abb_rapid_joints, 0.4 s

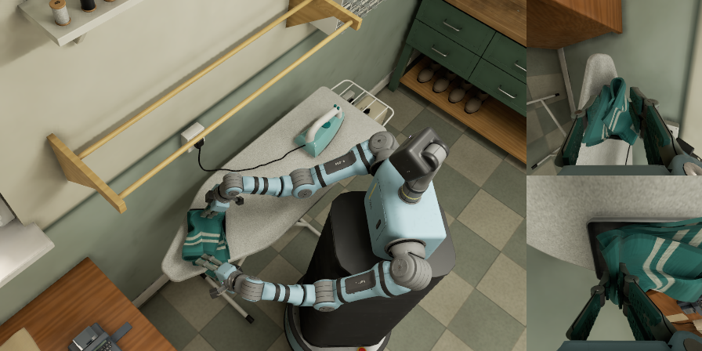R joints 56 -9 50 -11 -84 5, 618 -149 965, 38 -6 -92, 0 100 -6, 8. L joints 37 -2 72 35 -67 -138, 616 70 985, 62 -55 -56, 35 -44 82, 49. Torso joints 409. Camera 568 733 2571, -8 -54 -84, -100 4 7
T_ROB_R: MoveAbsJ [56.0,-9.4,49.9,-11.0,-84.5,4.8], vmax, fine, tool0;
T_ROB_R: g_MoveTo 8.3;
T_ROB_L: MoveAbsJ [37.4,-2.1,72.1,34.6,-66.5,-138.0], vmax, fine, tool0;
T_ROB_L: g_MoveTo 49.2;
Set_torso [408.8];

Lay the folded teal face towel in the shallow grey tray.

T_ROB_R: MoveAbsJ [55.9,-9.5,50.1,-11.4,-84.6,4.8], vmax, fine, tool0;
T_ROB_R: g_MoveTo 4.9;
T_ROB_L: MoveAbsJ [44.9,-2.3,50.6,46.4,-59.7,-154.9], vmax, fine, tool0;
T_ROB_L: g_MoveTo 33.6;
